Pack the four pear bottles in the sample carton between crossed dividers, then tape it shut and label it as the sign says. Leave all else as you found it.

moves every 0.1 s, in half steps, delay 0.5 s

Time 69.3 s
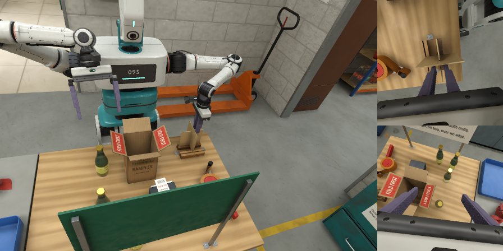C543 R442651412522587455410500455128e352597434 L546716472500600500468500595022e586642535

L500500500500500500496
hold
L500500500500500500496
hold
L500500500500502500496
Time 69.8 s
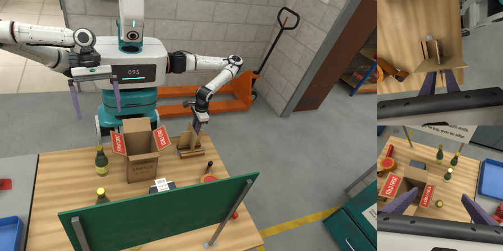C543 R442651412522587455410500455128e352597434 L545721472500600500468500595022e587642534

hold
L500500500500500500496
hold
L500500500500500500497
hold
L500500500500500500497
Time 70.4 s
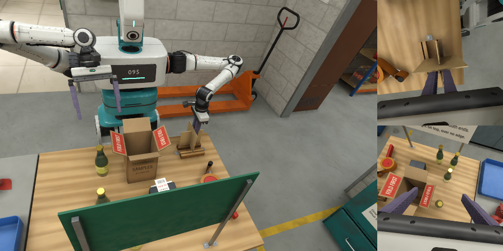C543 R442651412522587455410500455128e352597434 L545721472500600500469500595015e587642534

hold
hold
hold
hold
R499510502501492506494 L500486500500500500505
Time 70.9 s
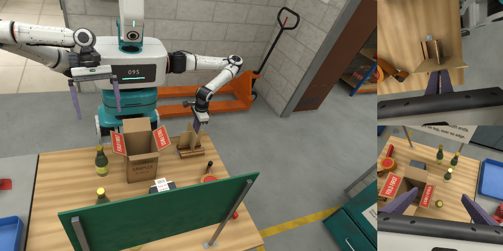C543 R442651412522587455410500455128e352597434 L545721472500600500469500595002e587642534

R496520502504482511483 L500474500
R493530502505470516500 L500468500
R492538501505462519467 L500466497
R489546501507452520500e492528484 L498454496500496500500
R486554502510444523467e491532483 L496438492500494500500
R485558503510438523500 L489418481502488501500e501462468
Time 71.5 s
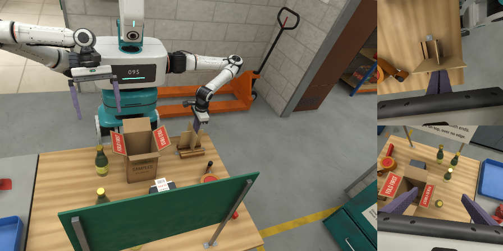C543 R442652412522587456412499453128e353597433 L545719472500600500469500595002e586642534

R486558505510436520484 L480404470503482500500
R486558505512436517500 L474396462501478498500
R486558505513436513500 L468394460500478500500
R488554506511438509500 L462396458499480502500e483426437
R491550506511442506500 L453400456499480502500e475420438
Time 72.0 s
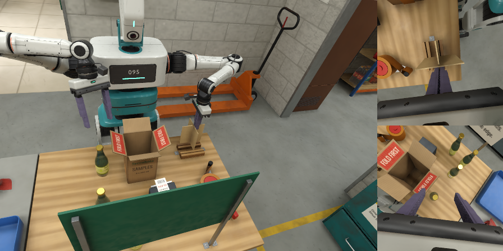C543 R439665413519594473443488418078e351606427 L544705471500600499466501594002e587637532

R492542504509450502500 L444404455500480500500e467420432
R495534504507460500497 L436412451500482500500e458422430
R498524503506470499500 L426426449499484502500e449426431
R500516503503480500500 L416440446499486502500e442434428
R499508502501490498500 L405460443499490502500e434442422
